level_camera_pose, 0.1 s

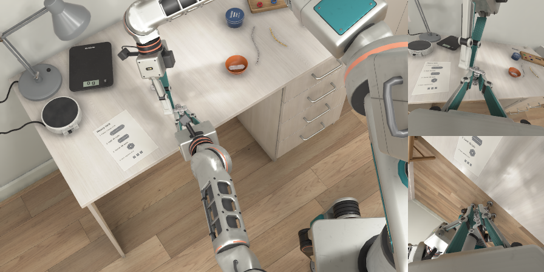R -176 1200 785, 16 90 -40, 13 38 91, 15. L -141 1221 772, -33 43 84, 93 0 37, 15. Camera 1372, -6 87 50, 100 6 0
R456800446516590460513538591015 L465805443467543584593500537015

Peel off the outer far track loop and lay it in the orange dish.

R454801447515590460513538591000 L466805443467543584593500536000
